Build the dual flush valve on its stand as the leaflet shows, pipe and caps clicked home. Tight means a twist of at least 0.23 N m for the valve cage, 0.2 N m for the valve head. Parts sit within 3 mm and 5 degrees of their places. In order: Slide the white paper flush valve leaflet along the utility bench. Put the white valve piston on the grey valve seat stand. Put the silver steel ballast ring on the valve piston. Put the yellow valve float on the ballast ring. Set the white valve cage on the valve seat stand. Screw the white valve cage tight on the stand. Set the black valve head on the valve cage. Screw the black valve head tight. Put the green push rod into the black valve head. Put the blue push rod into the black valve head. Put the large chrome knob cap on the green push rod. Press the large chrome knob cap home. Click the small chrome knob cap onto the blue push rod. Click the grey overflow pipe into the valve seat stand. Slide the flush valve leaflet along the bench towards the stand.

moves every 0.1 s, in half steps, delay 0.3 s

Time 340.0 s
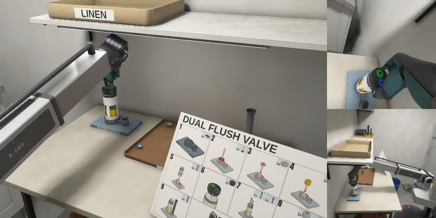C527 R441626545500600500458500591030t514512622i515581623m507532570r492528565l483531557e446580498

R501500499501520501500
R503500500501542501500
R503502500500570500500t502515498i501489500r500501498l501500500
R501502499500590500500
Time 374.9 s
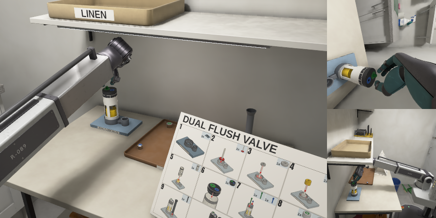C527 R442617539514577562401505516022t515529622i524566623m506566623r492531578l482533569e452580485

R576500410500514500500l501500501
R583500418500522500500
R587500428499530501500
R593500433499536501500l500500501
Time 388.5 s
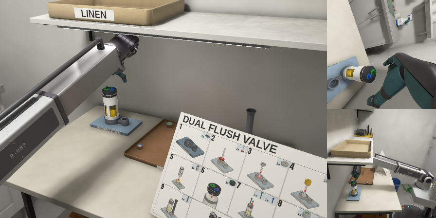C527 R444616542511586549401503516063t515492622i515602619m506536587r491531578l482532570e456575493

R552548425492532509500t500511500i500494501
R564550445488548513500t500511500i500495501
R569544471488560516500t500508500i500495501
R569538495487564518500t500506500i500492501
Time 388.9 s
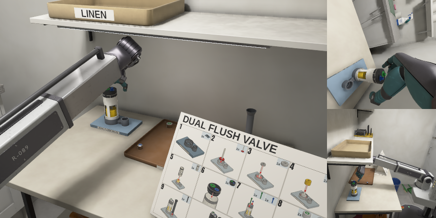C527 R450623527513587547403501525045t515504622i515591622m506536587r491531578l482532570e459583477

R568532511485566516500t500505500i500490501
R568530521485566516500t500504500i500491500
R566530522488568516500t500504500
R563528520491568516500t500505500
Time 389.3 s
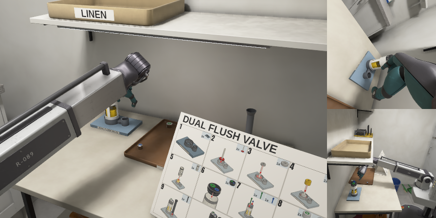C527 R464632522519593531423495563031t515514622i516584623m506536587r491531578l482532570e465590471

R560524517494568519500t500496500i500497500
R557524514497568519500t500500499i500493500m500499497r500499497l501499498
R554524512498566517500t500498500i499499500m500501500r500500499l500500501
R550522508499566518500t500503500
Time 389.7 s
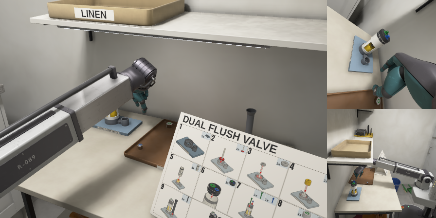C527 R477639525517598513463494593022t515519622i516576623m506536587r491531578l482532570e469594474

R547522505504568520500t500499500i499502500m500501501r500501501
R544520502507568520500t500504500i500495500m500499499r500500499l501500500
R538518500508568518500t500501500i500500501m500499500r500500501l501500501
R534516496509568517500t500503500i500499500r500499500
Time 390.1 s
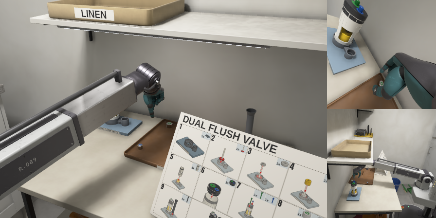C527 R488644527507600505511494599023t515518622i515574623m506537587r491531578l482532570e471598476

R531516493512568516500i500503500r500499500
R529516492515568516500t500501500i500502500r500500499
R527516492516566515500i500502500
R525516490516566515500
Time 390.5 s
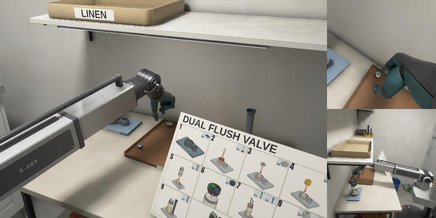C527 R495648527496599511557493582020t515520622i515573623m506536586r491531579l482532571e469602476

R524514492513562515500
R520512493512554514500
R515508495508540510500
R511506494506528505500
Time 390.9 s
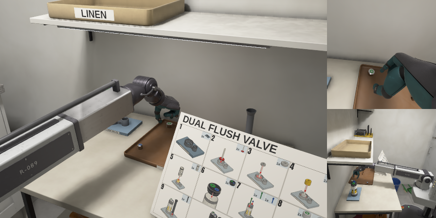C527 R500652525493597525589495545020t515520622i515574623m506536587r491531578l482532571e466606477

R507504498503514503500
hold
hold
R501498499
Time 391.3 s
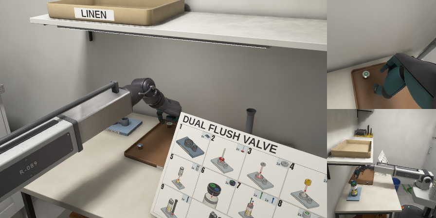C527 R503653524494595532598499520020t515520622i515574623m506536587r491531578l482532571e466608479

hold
hold
hold
R500510521
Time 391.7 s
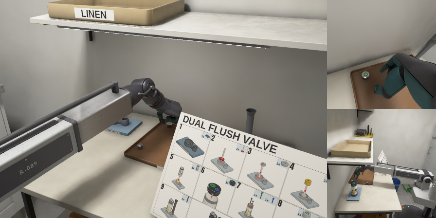C527 R503653524494595532598500519020t515520622i515574623m506536587r491531578l482532571e466608479

R498522544500502500500
R498530552
R499532548t500502500i500497500
R501532531t500505500i500494500
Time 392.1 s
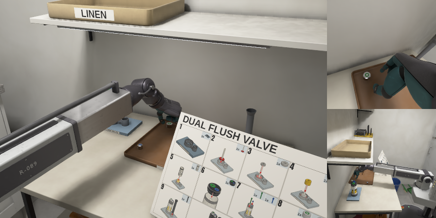C527 R503655529494595532598500519020t515520622i515574623m506536587r491531578l482532571e466609483

R501530514i500494500
R500518503t500504500i500493499
Rt500504500i501493499
Rt500504500
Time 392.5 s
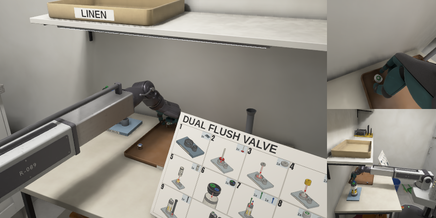C527 R503662536495595532598500518014t515524622i515570623m506536587r491531578l482532571e466615490

Rt500504500i500500501
Rt500503499i500502500
Rt500507498i500496499m500499497r500499496l501500498
Rt501510497i501489498m500498496l501499496
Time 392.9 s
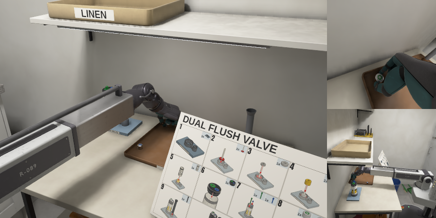C527 R502663536495595532598499518009t515527622i516565623m506536587r491531578l482532571e466616490

Rt501508497m500498496r500499496l502499496
Rt501510497i502489498m500498496r500499496l502499496
Rt501511497i502488497m500498496r500499496l502500496
Rt501512497i502488497m501499496r500499496l501499496
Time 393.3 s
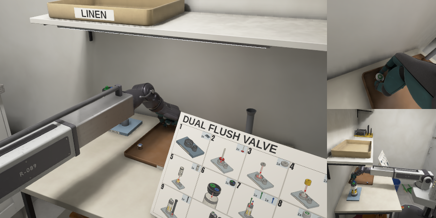C527 R502663536495595532598499518005t515529621i515565623m506534583r492531575l483531567e466616490

Rm501499496r500499496l501499496
R501496499m500499496r500499496l500499496
R499472499500498500500m500499496r500499496
R494446500500494500500m500499496r500499496l500501498
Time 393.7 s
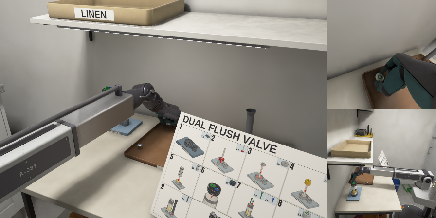C527 R502663536495595532598499518005t515529622i516564622m507533578r492529571l484530562e466616490

R482418502500486500500m500500496r500499496
R469400504499478501500
R463392505499474501500m500500497r500500497l500501499
R459392506501472501500
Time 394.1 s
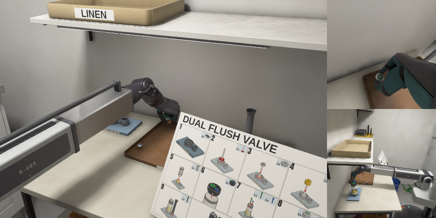C527 R500650536493595531597499525004t515529622i516564622m507532573r492528567l483530558e465607489

R448402507501464501500
R434416510500454500500m500501498r500501498
R417442514500442500500
R403466517500432503500
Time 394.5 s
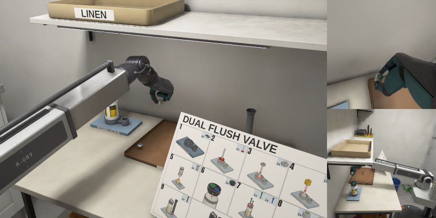C527 R491631538486595529590500543004t515529622i516564622m507532571r492528565l483531557e461588487

R395482518500428503500
R392486518500426503500
R400482517501432501500
R413476515501440501500
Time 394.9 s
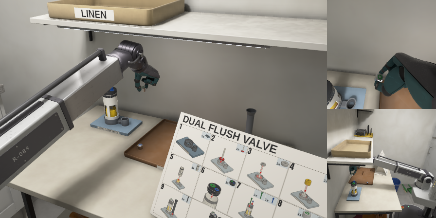C527 R471622541475595520562500579005t515529622i516564622m507533570r492529564l483531557e457580486

R435478512499454501500
R458484508499468501500
R480492504500484503500
R494498500
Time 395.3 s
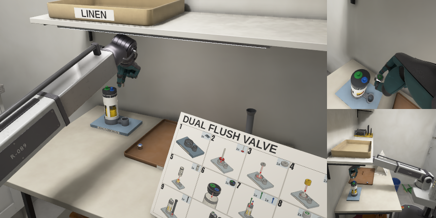C527 R452617544470595508523500597005t515529622i516564622m507533570r492529564l483531557e453576490

hold
hold
hold
hold
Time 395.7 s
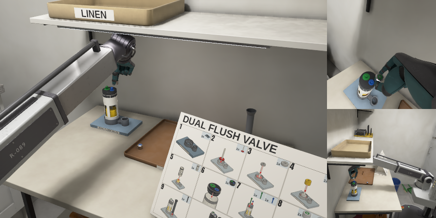C527 R449617544468595506516500599005t515529622i516564622m507533570r492529564l483531557e452576491

hold
R483502504
R462506509t502512497r500500498
R455508511
R461508508
R478508504
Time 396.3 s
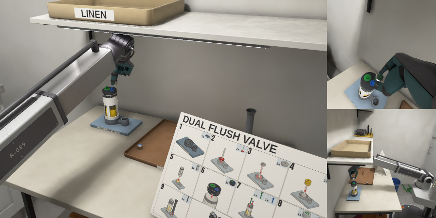C527 R445617545468595506517500599005t515529622i516564622m507533570r492529564l483531557e449576492

R490512502
R500514500
R501516499
R501516499
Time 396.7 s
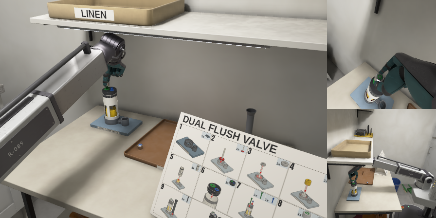C527 R439619546468595506517500599005t516529622i516564622m507533570r492529564l483531557e444578493

R503514500
hold
hold
hold
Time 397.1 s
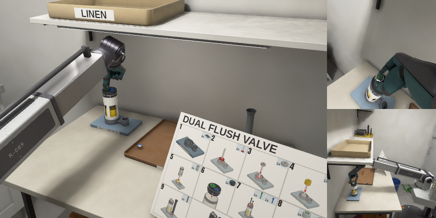C527 R439623546468595506517500599005t516529622i516564622m507533570r492529564l483531557e444581493

R501502499500496500500t501510497i500492498
R501502499500492500500t500503499i500497499r500500499
Rt500499500i501500500r500500501
R503500500i501500500r499500500
Rt500499500i500501500r500500499
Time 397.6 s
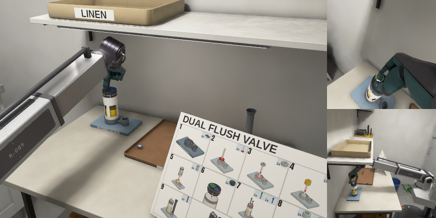C527 R439623546468595505514500599005t516529622i515564622m507533570r492529564l483531557e445581493

R501498499t500499500r500500499
R501484496t500497500i500503500
R499470489t500496500i500504500
R499474475m500500502r500500501l500500501
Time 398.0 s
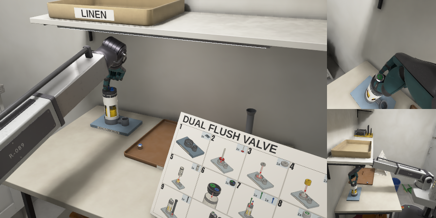C527 R439623546468595504513500599007t516527622i516566622m507533570r492529564l483531557e445581493

R497490462t500497500i500503501m500500506r500500504l500499505
R499504469i499502501m500501505r499501509l500500509
R499514483t499499500i499502500m499502510l500500505
R503520494m500501506r499501505l500502508
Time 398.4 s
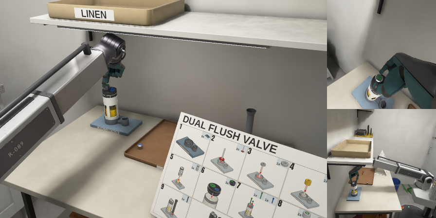C527 R438618543468595505513500599013t516523622i516570622m507533571r493529565l483531557e444578489

R503524497i500501500m500501504r500501503
R503532500m500501503r500501503l500501505
R501538501i499499499m500501503r500501502
Rm499502505
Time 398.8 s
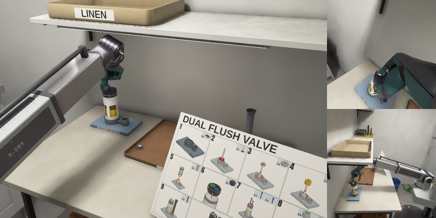C527 R438620539468595506513498599017t515522622i515574623m507534580r492530574l482531566e444579486

hold
Ri498498499
R501536501m500500501
hold
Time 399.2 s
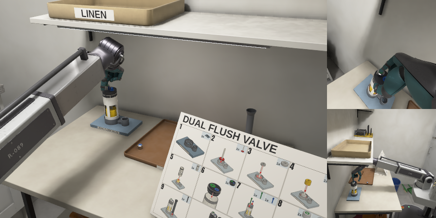C527 R438620539468595509513495599018t515522622i516574623m506535584r492531577l482532569e444581486

Ri497498500
R500532500
R500510500
R506490497t500502500i498501500m500500501r500500501l500501502
R527490473490506505500i499498500
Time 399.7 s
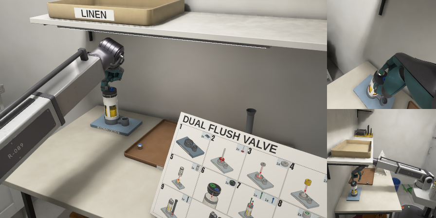C527 R438620539468594509513495599018t515522622i516573622m506536586r492531577l482532569e444581486

R553496442496512507500t500503499i501500500
R569508422499516510500t500507498i501495500m500500498r500500497l501500499
R575518417502518510500t500499500i500501500m500501500r500500499l500500501
R578524417502518510500t500499500i500502500l500500501
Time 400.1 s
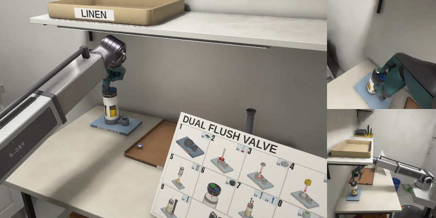C527 R443619534466594506517499599016t515524622i515573623m506536586r492531578l482533570e448579481

R578526417502516510500t500502500i500498500m500500501r500500499l500500501
R578534417502516510500t501509498i501492499m500498496r500499496l501499497
R571542422502516510500t501511498i501489499l502499496
R569554425502516507500t500495501i500504500m500501501r500500501l500500501
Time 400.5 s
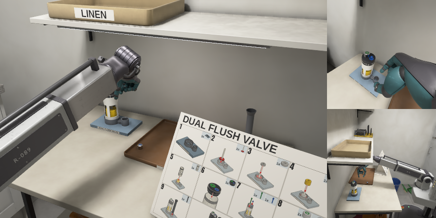C527 R459623517461591513530499596014t515525621i515573623m506537586r492531578l482532570e459584463

R567566429502514507500t499493502i499507501l500501503
R561576436502512507500t499491502i499506501m500501503l500501502
R554582444500512506500m500500502l500501502
R547582448502510504500m500500501
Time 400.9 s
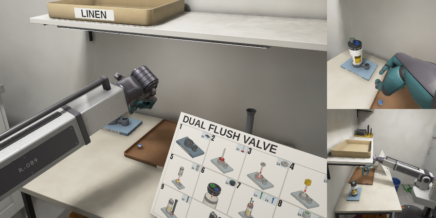C527 R473634501457588520540499592011t515528621i516570622m506536585r492531577l482532569e469595447

R539576457502508504500
R530558467500508503500
R520540481
R512520490500502500500
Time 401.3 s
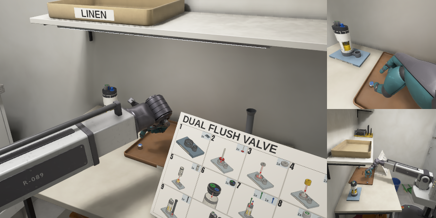C527 R483651490454586524547500588015t515524622i515571623m506536587r492531578l482532571e476610436

hold
hold
hold
R500500500
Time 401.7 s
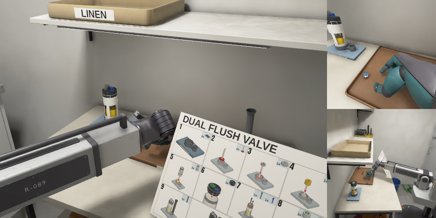C527 R486656487454585526549500587015t515524622i515571623m506536587r492531578l482532571e478615433

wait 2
R482506514
R463514529
R454520536
R459522533t500502500i500499500
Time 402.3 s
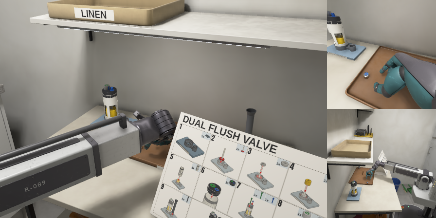C527 R484656488454585526549500587015t515524622i515571623m506536587r492531578l482532571e477615434

R473526521t500506500i500495500
R488526510
R497518503t500505500i500495500
Rt500504500i500495499
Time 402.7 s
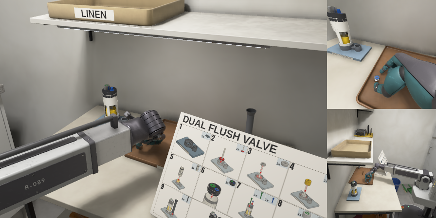C527 R475661495454585525549500587012t515526622i515570623m506536587r492531578l482532571e469619439

Rt500504500i501495499
Rt500504500
Rt500501499i500503500
Rt500506498i500498500m500499498r500500498l501500499
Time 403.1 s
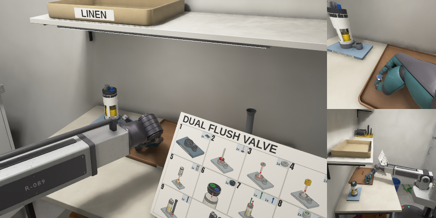C527 R475663495454585525549500587004t515531622i516564622m506536587r492531578l482532571e469620440

Rt500509497i501493499m500498496r500499496l501499496
Rt500511496i501490498m500498496l502499496
Rt500509497i501492498m500498496r500499496l502499496
Rt500505499i500496500m500498496r500499496l502500496
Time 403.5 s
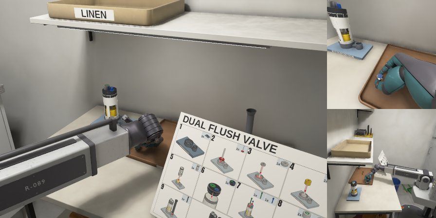C527 R475663495454585525549500587002t516533621i516564623m506536585r492531577l482532569e469620440

Rt500503500i500498500m500498496r500499496l501499496
Rm500499496r500499496
R503496500i501496499r500499496l500500498
R499476504t501505499i501494499m500500498
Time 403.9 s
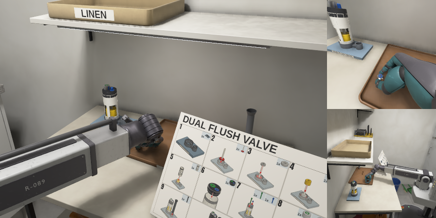C527 R475663495454585525549500587000t515534621i515565623m506533580r492530572l483531564e469620440

R494452513
R483434536
R473428559
R465426574t501506498m500500499r500501498
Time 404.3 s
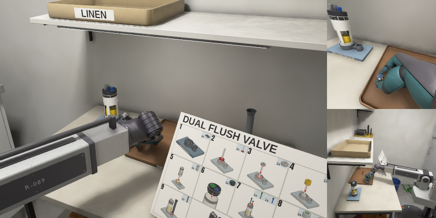C527 R474658496454585525549500587000t515534622i516564622m506533578r492529569l483531561e468616441

R463424577t501508498i501493499m500500498
R462424574t501509497i501492498m500500497r500500497l501500499
R462424574t501510497i501490498m500500496r500500496l501500498
R464426575t501511496i501489498m500500496l501500498
